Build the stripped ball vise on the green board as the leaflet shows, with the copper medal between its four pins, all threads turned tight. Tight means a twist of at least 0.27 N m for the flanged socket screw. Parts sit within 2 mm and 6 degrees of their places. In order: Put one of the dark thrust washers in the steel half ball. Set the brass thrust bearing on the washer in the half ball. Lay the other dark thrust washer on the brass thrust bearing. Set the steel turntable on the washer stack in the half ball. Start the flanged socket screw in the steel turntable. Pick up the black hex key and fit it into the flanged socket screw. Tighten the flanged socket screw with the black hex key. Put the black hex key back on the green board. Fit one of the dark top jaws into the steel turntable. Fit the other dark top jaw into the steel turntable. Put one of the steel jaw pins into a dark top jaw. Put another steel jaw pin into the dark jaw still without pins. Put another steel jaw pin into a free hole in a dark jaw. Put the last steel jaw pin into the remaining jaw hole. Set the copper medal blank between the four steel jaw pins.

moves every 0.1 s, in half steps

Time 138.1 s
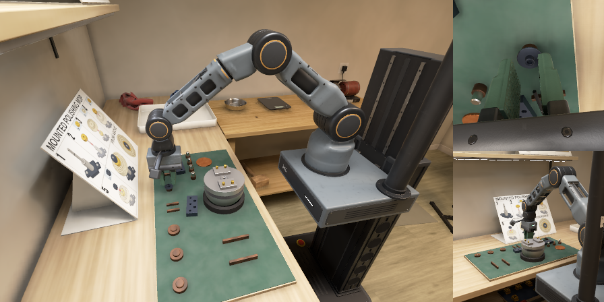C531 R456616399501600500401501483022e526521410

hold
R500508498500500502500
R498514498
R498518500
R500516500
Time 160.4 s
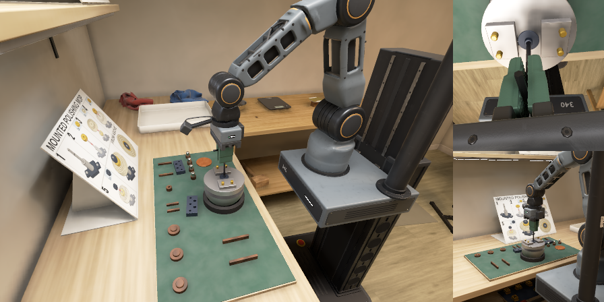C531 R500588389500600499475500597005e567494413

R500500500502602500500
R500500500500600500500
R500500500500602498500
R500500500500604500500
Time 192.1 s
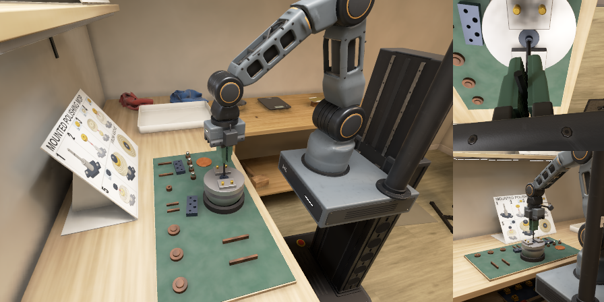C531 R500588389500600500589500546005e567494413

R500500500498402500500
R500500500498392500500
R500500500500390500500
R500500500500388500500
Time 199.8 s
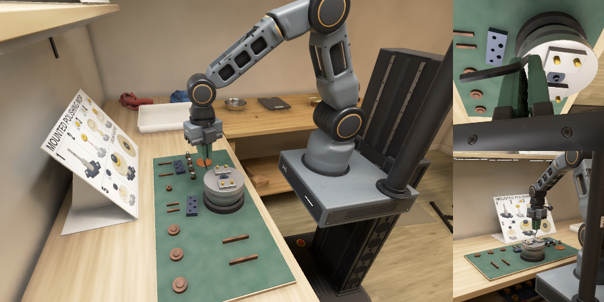C531 R484593399504600494586499552005e555498413

R440544540450516473500
R440546540451516475500
R438546542451516477500
R436546544451516477500
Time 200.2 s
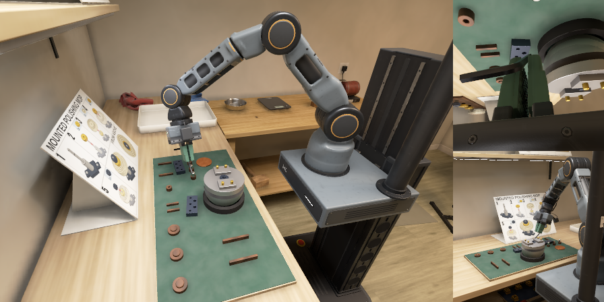C531 R471602408520588457591500542005e534511422

R435546546451516479500
R437544548450516481500
R439542546452516484500
R446538541458514487500
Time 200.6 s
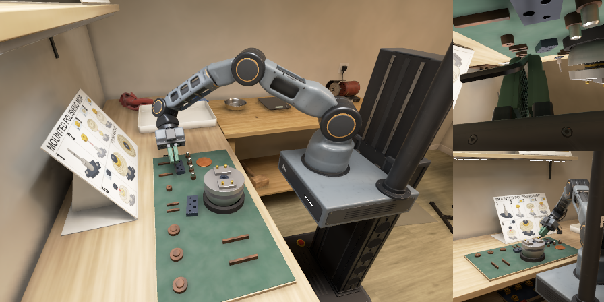C531 R457611418524564427595500531005e518536436

R458532533467510490500
R475528518481506495500
R491524507492504497500
R498514500
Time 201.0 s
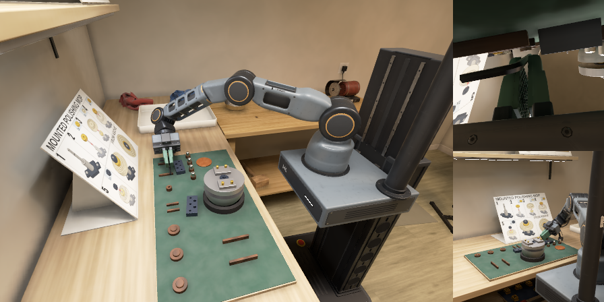C531 R452617422523553418596500527005e513553441

hold
hold
hold
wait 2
R500502500498500500500
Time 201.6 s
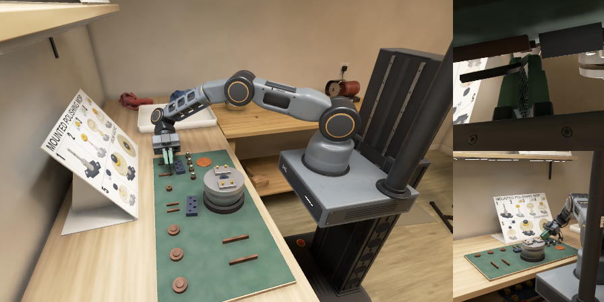C531 R452617422523553418596500527005e513554441

R500504500
R500506502
R500508500
R500508500
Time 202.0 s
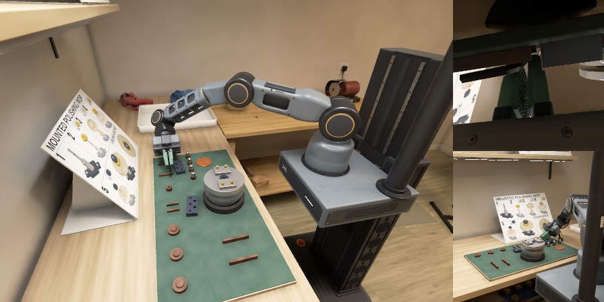C531 R452618422523552418596500527005e513555442

R500508500
R500500500
hold
hold
hold
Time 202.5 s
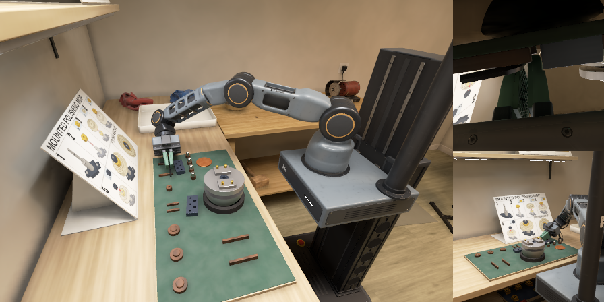C531 R452618422523552418596500527005e513555442

hold
hold
R500500500500500500510
R500500500500498500506
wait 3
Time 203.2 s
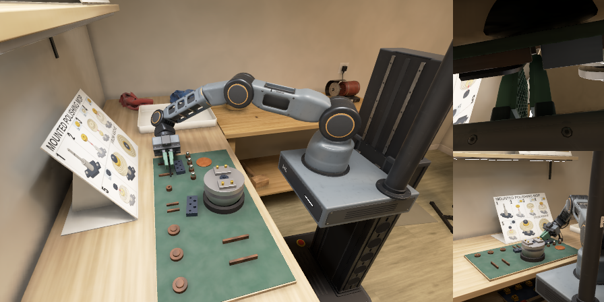C531 R452618422524552418596500528011e513556442

hold
hold
hold
R498488500
R500476498502500500540
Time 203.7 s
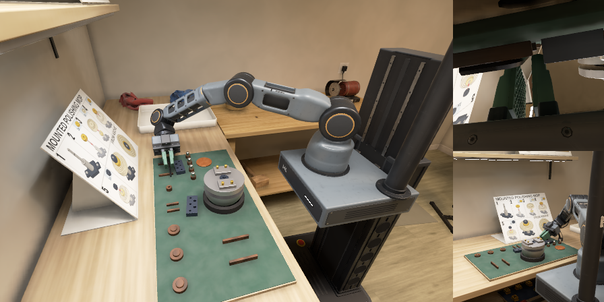C531 R452617422524553418596500528011e513555442

R503472492506498501540
R509478483513492504540
R518488467527484509540
R527496452538476515540
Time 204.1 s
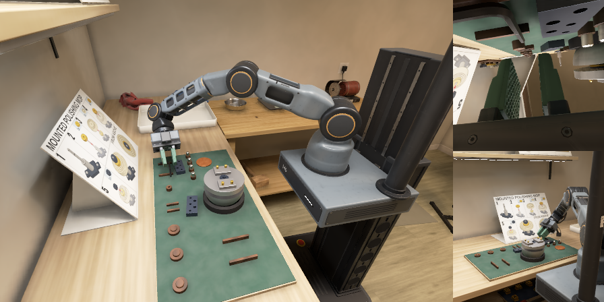C531 R454613418526562426594500533022e514545437

R535500441547470520540
R538500435550464525540
R540500432546458528540
R542500432540450527535
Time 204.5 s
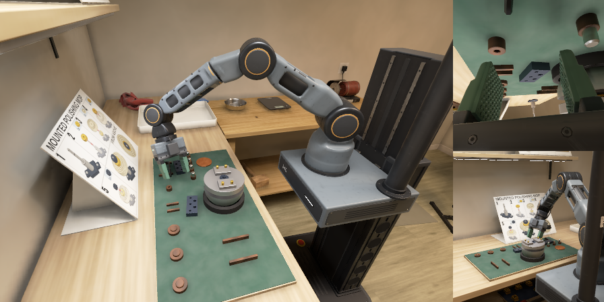C531 R463614403527589464580501561063e521527422

R541500436530444525500
R541498440523438522500
R538496446511434516500
R535496449504432511500
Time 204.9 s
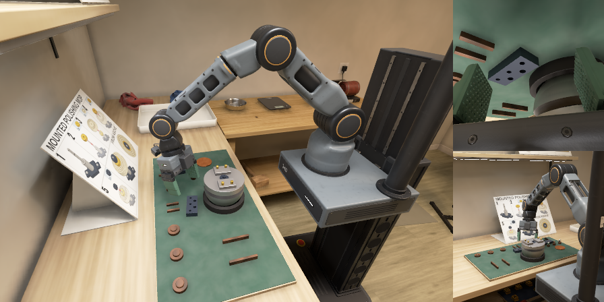C531 R471613391523596487549500587084e528519410

R532496453503432507500
R530496456501436504500
R525498464499446504500
R517502472499458504500
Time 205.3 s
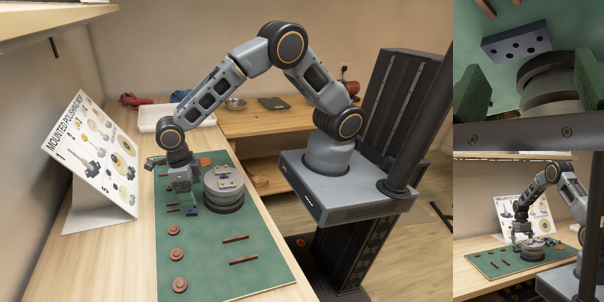C531 R478613381522598500500500600084e532516403

R511508484500474502500
R505516493500488500500
R502512498500496500500
hold
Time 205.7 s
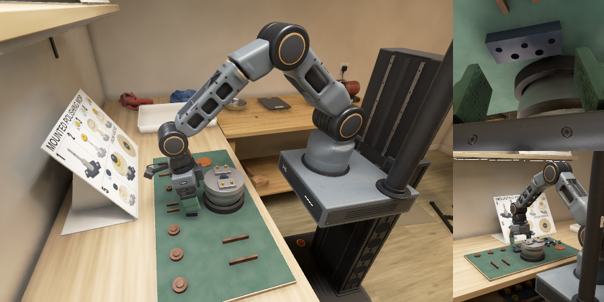C531 R479615380521598502490500600084e532517401

hold
R500500500
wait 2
R500508500
R500518500500498500500
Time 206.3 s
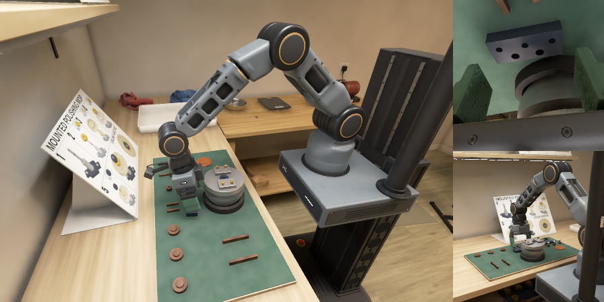C531 R479616380521598502491500600084e532517401

R500526500
R500530500
R502526500
R500518500
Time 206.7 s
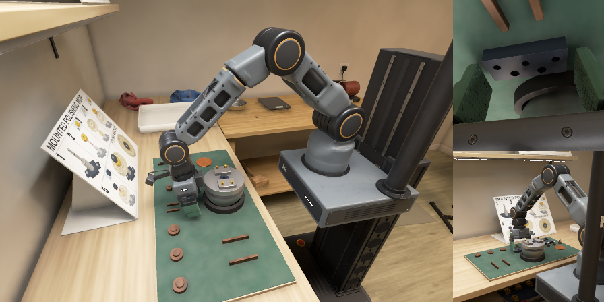C531 R479621380521598502490500599084e530519400

R500510500
hold
hold
R500498500500500500478
hold
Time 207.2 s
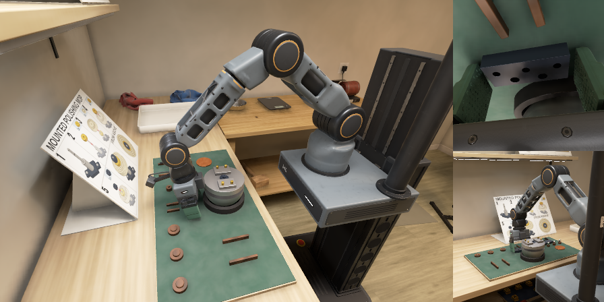C531 R479623380521598502490500599084e529520400

R500500500
hold
hold
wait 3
R500496500
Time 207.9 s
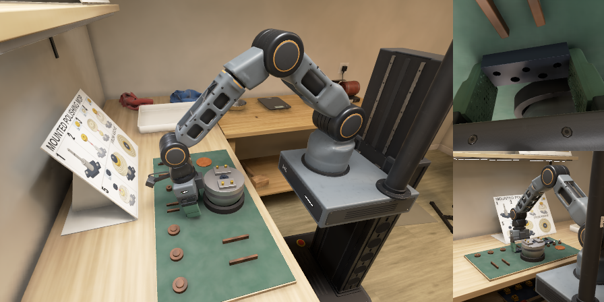C531 R479623380521598502490500599072e529520400

R500488500
R500466500
R502442502500496500500
R505412505500486500500
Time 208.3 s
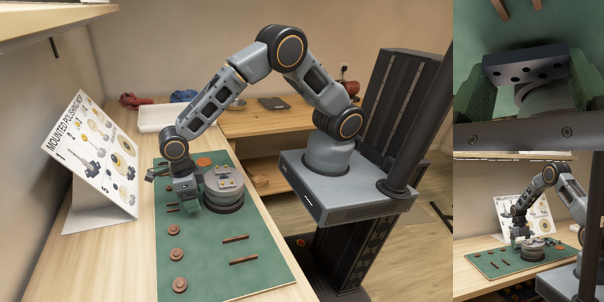C531 R479616380521598502489500599072e532517401

R510400510500474500500
R517408517500456500500
R524430524500440500500
R529456529500432500500
